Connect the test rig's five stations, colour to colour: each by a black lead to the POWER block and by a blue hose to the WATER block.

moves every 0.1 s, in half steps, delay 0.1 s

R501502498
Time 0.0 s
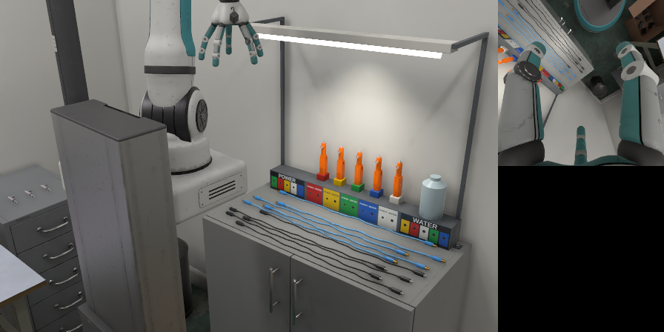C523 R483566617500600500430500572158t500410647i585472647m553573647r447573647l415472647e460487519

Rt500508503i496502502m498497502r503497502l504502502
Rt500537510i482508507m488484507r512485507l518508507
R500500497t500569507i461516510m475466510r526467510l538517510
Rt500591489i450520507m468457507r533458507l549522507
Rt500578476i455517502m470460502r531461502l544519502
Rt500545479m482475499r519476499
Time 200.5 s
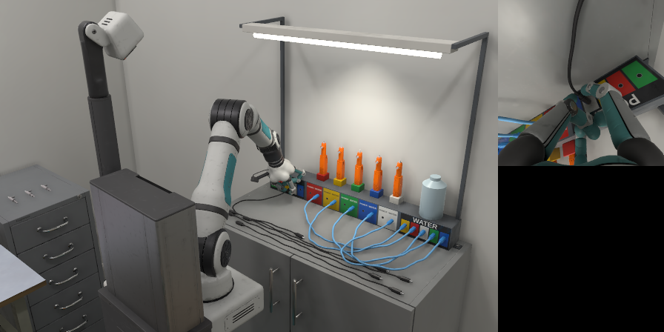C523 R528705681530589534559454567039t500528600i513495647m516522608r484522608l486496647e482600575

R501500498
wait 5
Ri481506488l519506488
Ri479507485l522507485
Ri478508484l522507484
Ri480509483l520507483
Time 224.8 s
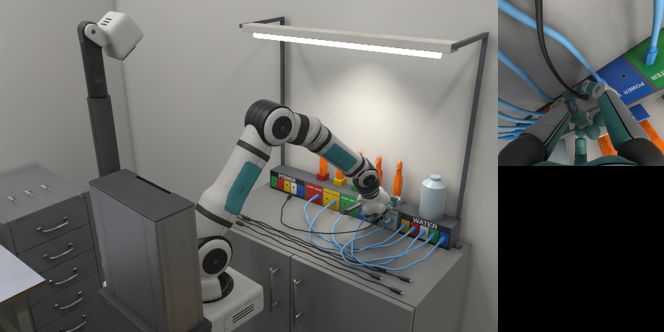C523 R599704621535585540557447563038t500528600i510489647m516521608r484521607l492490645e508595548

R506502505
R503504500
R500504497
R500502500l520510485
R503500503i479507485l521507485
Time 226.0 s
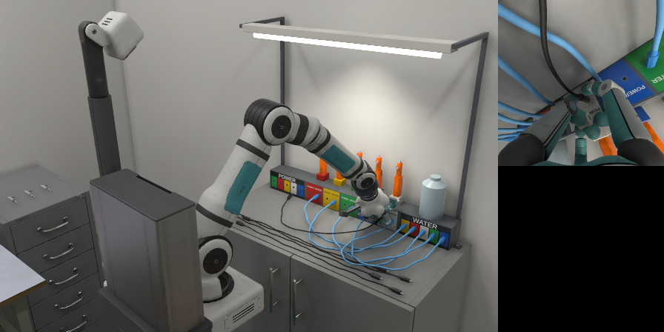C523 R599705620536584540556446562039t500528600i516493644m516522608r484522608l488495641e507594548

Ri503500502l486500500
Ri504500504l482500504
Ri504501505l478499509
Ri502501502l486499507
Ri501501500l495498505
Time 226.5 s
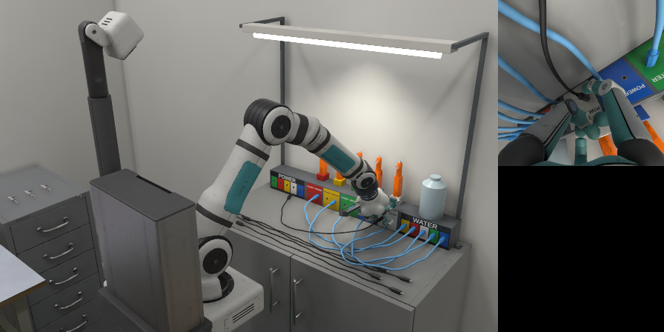C523 R599705620537584540556445562039t500528600i517493647m516522608r484522608l478496641e507594548

Ri500500499l503496504
Ri501500499l510495502
Rl513494500
Rl511494500
Rl505496499
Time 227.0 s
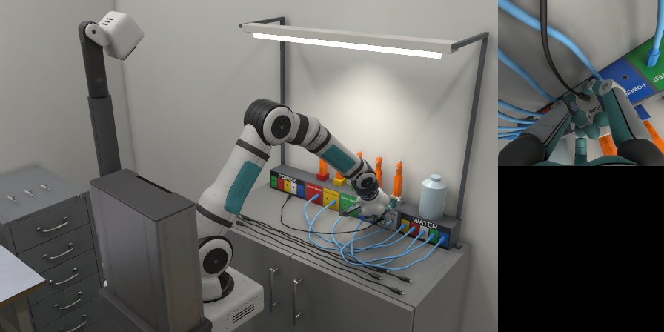C523 R599705620537584540556445562039t500528600i517493646m516522608r484522608l488492644e507594548

Rl498499499
Rl494502500
R497498497i500501501l494502502
R492480491499500502500l494502503
R479462488496500505500
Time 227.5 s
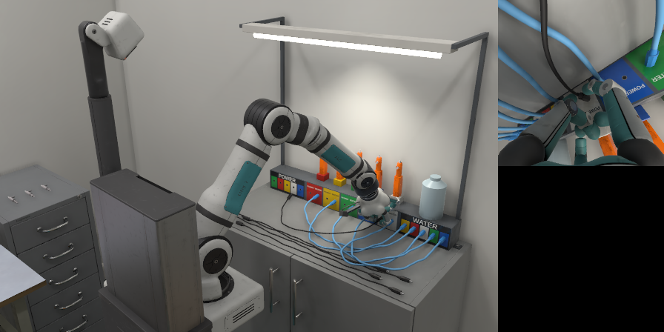C523 R599704620536584540556446562039t500528600i517494646m516522608r484522608l486494644e507594547

R452456489493498505500
R424462498493496505500l499500501
R405474519496494505500
R398484541497492503500
R400492560500492500500
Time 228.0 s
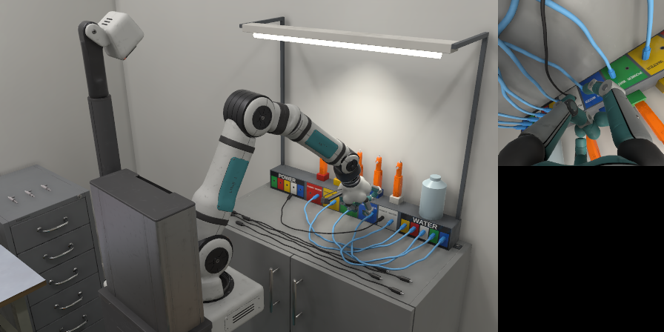C523 R580694621532587538556451567039t500528600i517494646m516522608r484522608l482494646e495587543

R405498570503492500500
R407502574504490498500
R408502575504490498500
R407502574504490498500
R407502574505492497500
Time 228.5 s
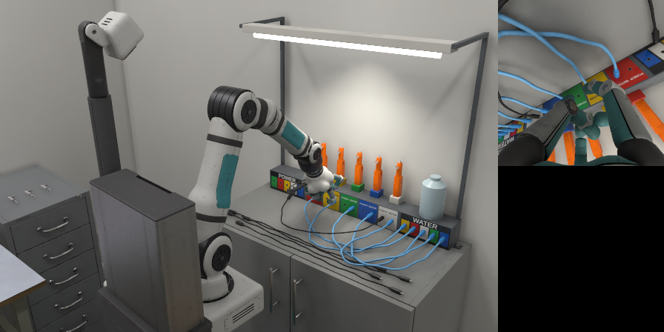C523 R551694644530585543548448570039t500528600i517494646m516522608r484522608l482494646e484585547

R408502575505492497500
R413504576504490498500
R422510581506492499500
R438516583506492499500
R464522576504494498500
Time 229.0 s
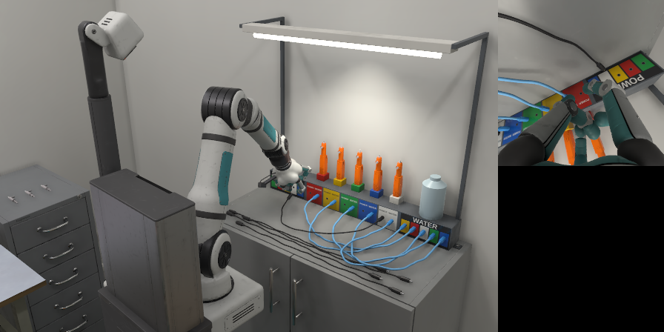C523 R530695664529583548542444571039t500528600i517494646m516522608r484522608l482494646e480587554

R487524567503496500500
R498520550503496500500
R502514530
R501506511
hold
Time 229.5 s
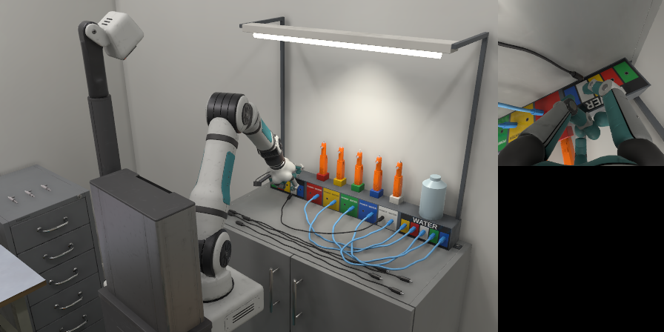C523 R527700679528582550539443572039t500528600i517494646m516522608r484522608l482494646e481594566

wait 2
R501500498
Ri496501500l504501500
hold
Ri497501500
hold
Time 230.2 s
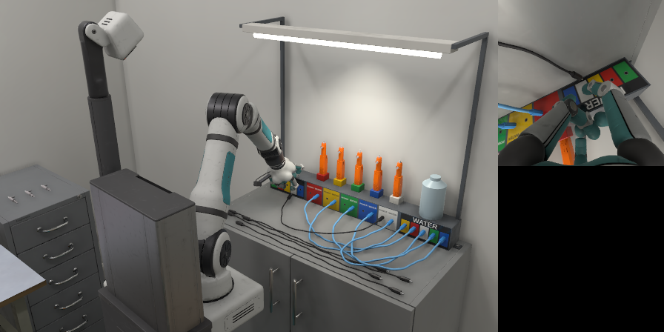C523 R527700679528582550539442572039t500528600i514495647m516522608r484522608l485495647e481594566

hold
hold
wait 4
R501522498500498500500
R501544498500494500500
R501548498
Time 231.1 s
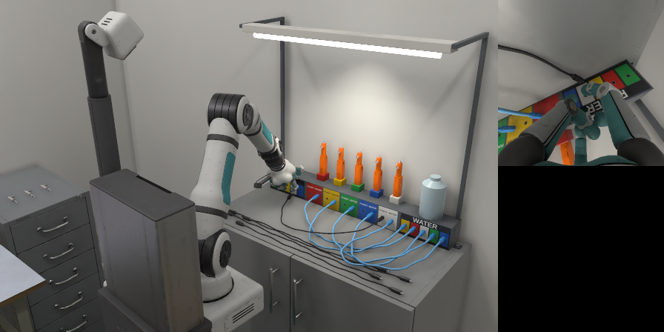C523 R527703679527582550538443572039t500528600i514495647m516522608r484522608l486496646e482594567

R501542498500496500500
R500532500
R500524500
R498512499
hold
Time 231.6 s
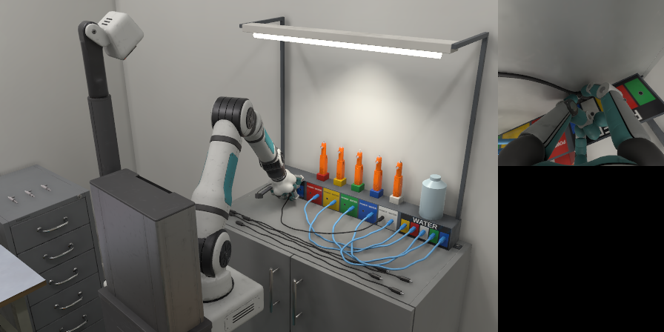C523 R528712679526582551537442573039t500528600i513497646m516522608r484522608l487497646e484598572

Ri502498502l500497501
Ri502496502l500496502
Ri489501497l511500498
R500506497500500500500i478505484l523505484
Ri479505485l520504485
Ri483503487l516501488
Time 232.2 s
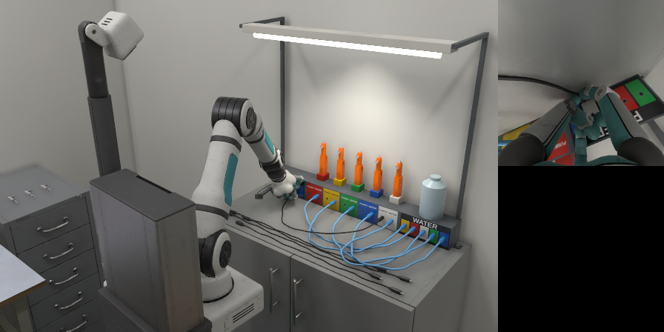C523 R527712679526582551537442573039t500528600i508499644m516522608r484522608l492500644e484598572

Ri484502489l514498491
R501500498l513497492
hold
hold
hold
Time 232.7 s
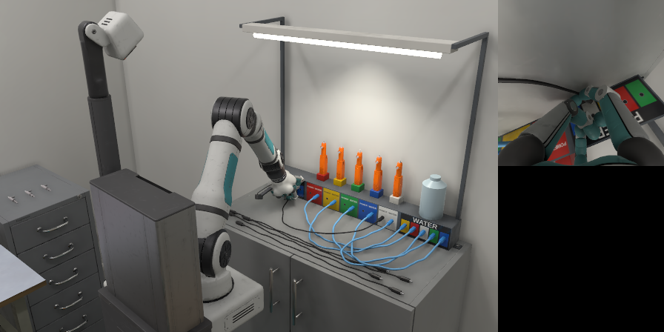C523 R527712679526582551537442573039t500528600i508499644m516522608r484522608l493499643e484598572

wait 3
R501502498
hold
hold
R495492491
R488480483500502500500
R489478486500508500500
R491482492499514502500
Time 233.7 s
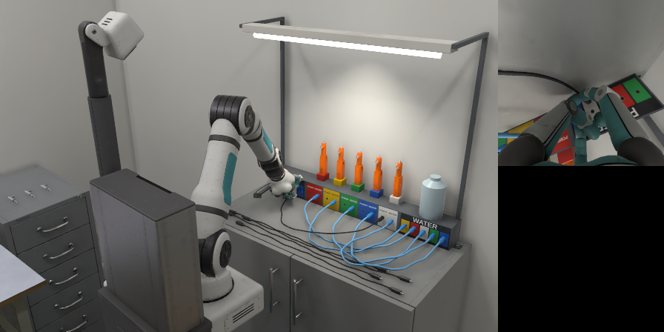C523 R526709677527582551538442573039t500528600i507499643m516522608r484522608l494498643e483596570

R496484499499518502500
R499486502499520502500
R497488503499518502500
R497488503500518500500
R497490500500516500500
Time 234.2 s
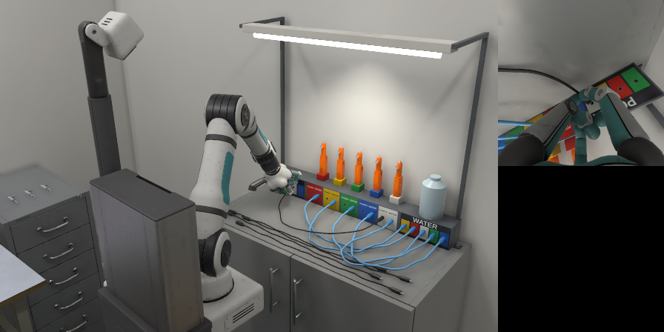C523 R525705677534583545550444566039t500528600i507499643m516522608r484522608l494498643e480595569

R499492502499514502500
hold
R500500497
hold
hold
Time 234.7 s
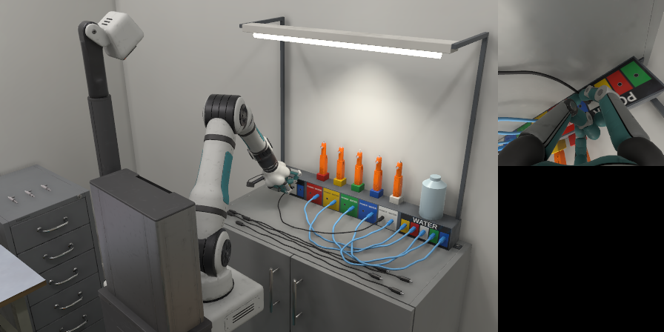C523 R525704677537583541556445562039t500528600i507499643m516522608r484522608l494498643e479596570

R502502501495500503500
R502504504489498507500
R502504507490498510500
R502504507492498509500
R503502505
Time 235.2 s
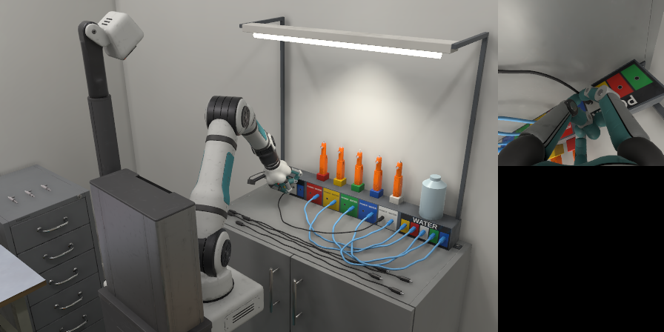C523 R525705679532588536558452566039t500528600i507499643m516522608r484522608l494498643e480597572

R505500504499500502500
R506500502
R506502502
R507498503
R507496503
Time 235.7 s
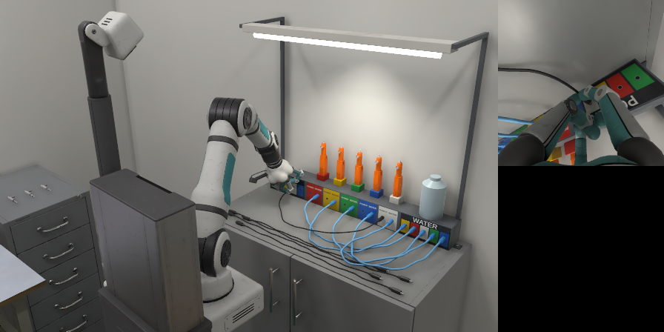C523 R526705680530589535558454567039t500528600i506498643m516522608r484522608l494497643e481599573

hold
R504498501
hold
hold
R506496502504500495500
R509492505508502493500
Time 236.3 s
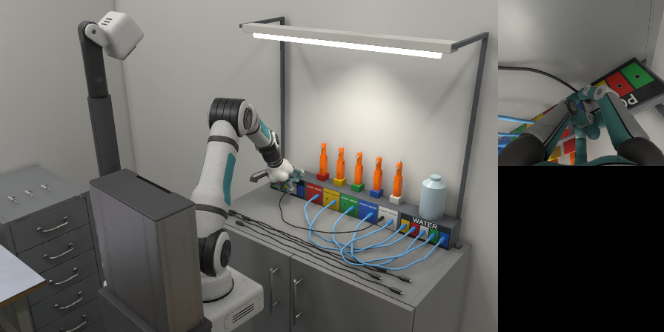C523 R527704680530589535558454567039t500528600i506496643m516522608r484522608l493495643e481599574

R509492505509502492500
R509492505509500492500
hold
R506498505
hold
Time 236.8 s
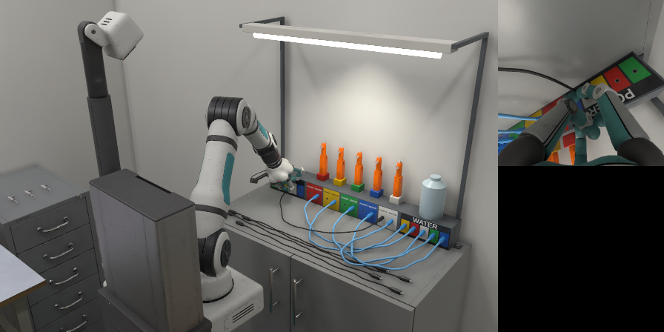C523 R528703681535585539556448564039t500528600i506493644m516522608r484522608l493493644e481598572

hold
hold
R504502501
R503504500
R501506498
R500506497
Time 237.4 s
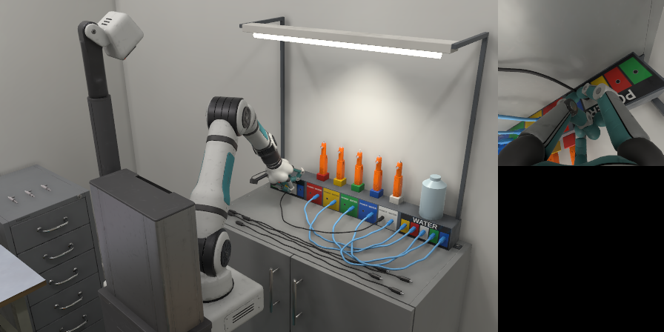C523 R527704681535585540556447564039t500528600i506494643m516522608r484522608l493494644e481598572

R500504497
hold
hold
Ri503499500l495498500
Ri511496500l489496500
hold
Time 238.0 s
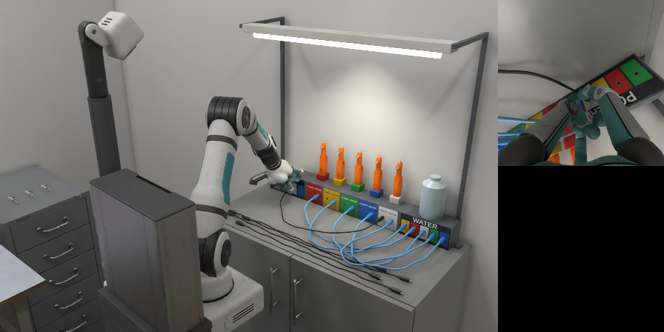C523 R527704680535585540556447564039t500528600i506496643m516522608r484522608l493496643e480598572

Ri512497502l489497502
Ri503500503l498501503
Ri498502503l502502503
Rl505503502
hold
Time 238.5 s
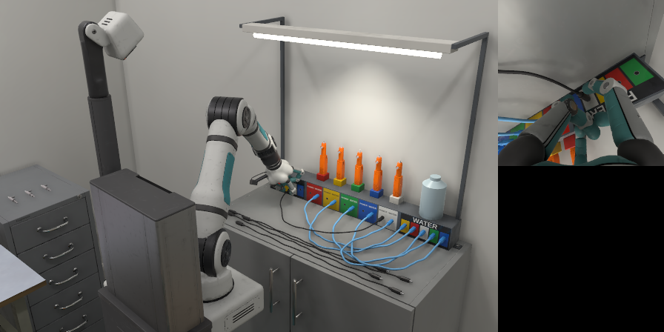C523 R527704681535585540556447564039t500528600i516494646m516522608r484522608l483494646e480598572

Ri498501500
hold
hold
R503502500497502503500
R505504504492502507500
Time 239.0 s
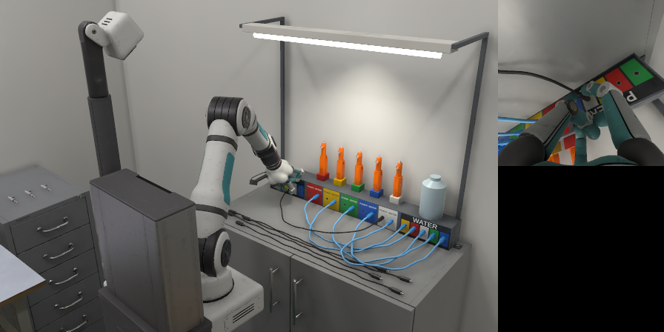C523 R527704681535585539557448564039t500528600i514495646m516522608r484522608l486495646e481598573

R505504504491500508500
R503504503494500508500
R503502500
R501502498499500502500
R501500498l501501500
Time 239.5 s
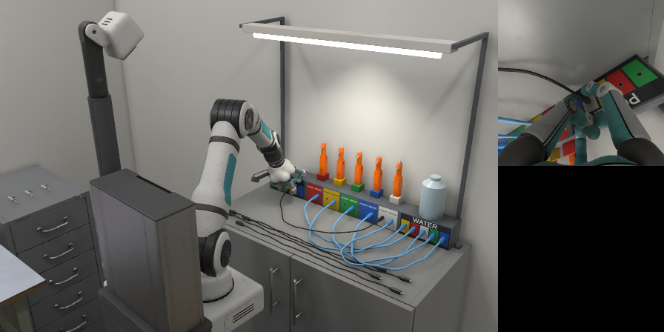C523 R528705681530589534559454566039t500528600i514495646m516522608r484522608l486495646e482600575

hold
Ri489504496l510504497
Ri478508485l522507485
Ri478508484l522507484
Ri478507484
Ri478506484
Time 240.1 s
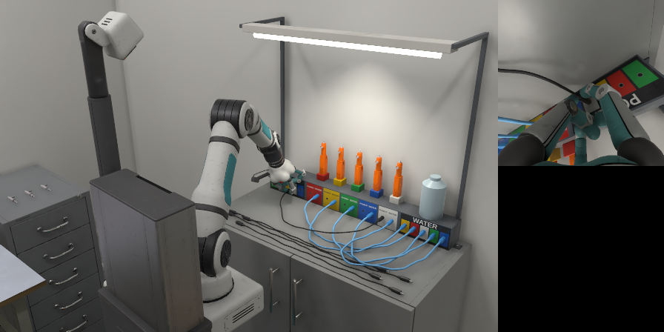C523 R528705681530589534559455566039t500528600i510498645m516522608r484522608l489497646e482600575

Ri478505484
Rl520506486
hold
hold
hold
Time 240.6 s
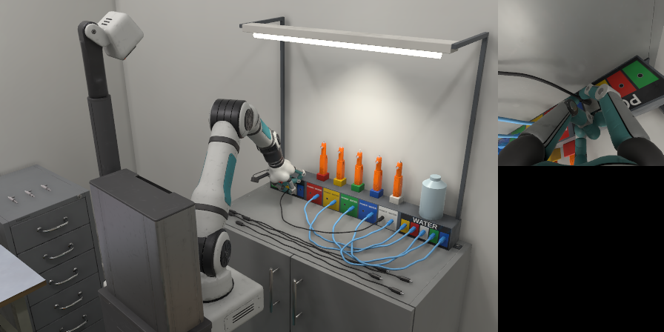C523 R528705681530589534559455566039t500528600i508497644m516522608r484522608l490498645e482600575

R505496507503500497500
R505496509505500497500
R508496512505500497500
R511494514507500495500
R513494516508500493500
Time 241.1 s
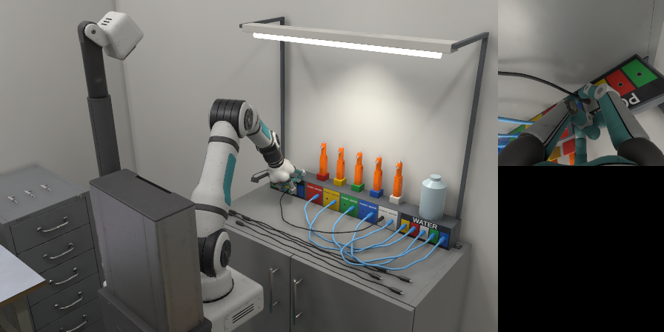C523 R528705682532588535559453566039t500528600i508495644m516522608r484522608l489495645e482600575

R515494517509500495500
R516494518509498495500
R516494518508498493500
hold
hold
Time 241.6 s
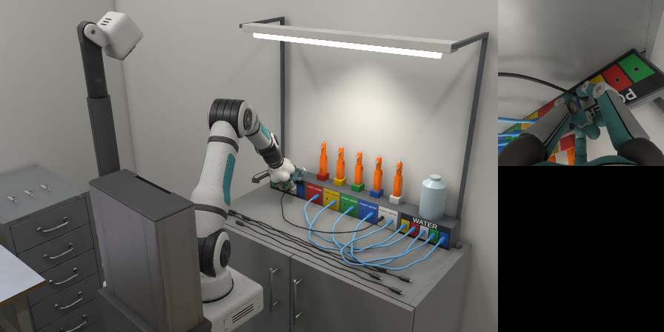C523 R529704683536585539556447563039t500528600i508490644m516521608r484522608l489490646e482600575

hold
R514496514504500498500
hold
R509500508
R503502503
R501504498
R500504497
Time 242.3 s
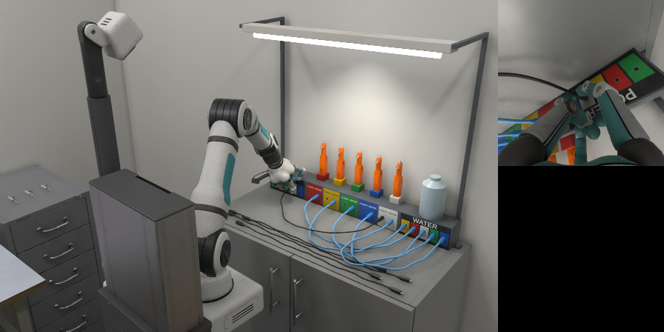C523 R529704683536584540557446563039t500528600i508491644m516522608r484522608l489491646e481600574

R501502498
hold
hold
R505498504i496501496l502501497
Ri511496500l491497499
Rl489496500
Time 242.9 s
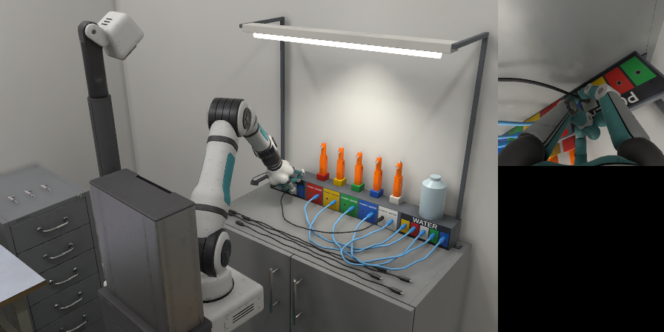C523 R529705682536584540556446562039t500528600i509496643m516522608r484522608l489495645e481599574

Ri512498500l489497500
Ri505499500l497500501
Ri498501500l504502500
Ri495501500l506502500
Rl506502500
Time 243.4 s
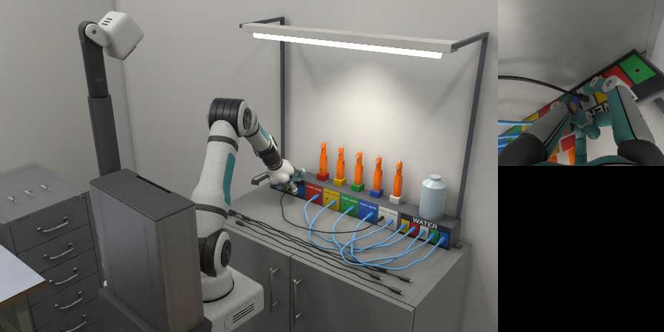C523 R529705683537584541556445562039t500528600i519493643m516521608r484522608l480493645e481599574

Ri497501500
hold
hold
R492480491499500502500
R482458481495496503500l502500499
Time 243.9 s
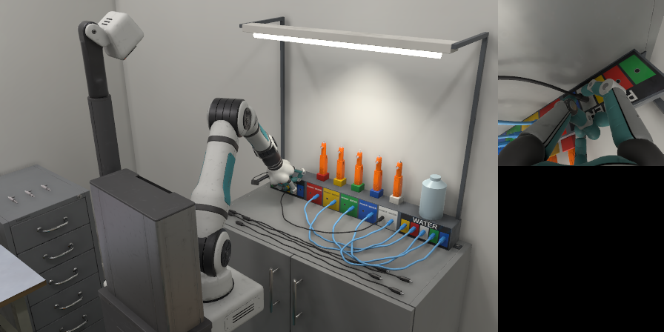C523 R529705683537584541556445562039t500528600i515494643m516522608r484522608l486495645e481599574

R467452468492480507500i499500501l501500500
R453462457491464508500i499501502l500500501
R450476457493456505500i499501502
R450490463495450503500i499501502
R454502468496448502500
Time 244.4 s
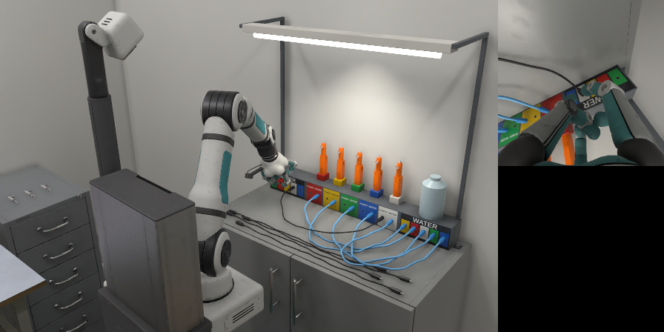C523 R519695674523587543542452577039t500528600i514495645m516522608r484522608l486495646e478591563

R457506470497448500500
R457510470497446500500
R454508471497444500500
R453510469497442500500
R453510469497440500500
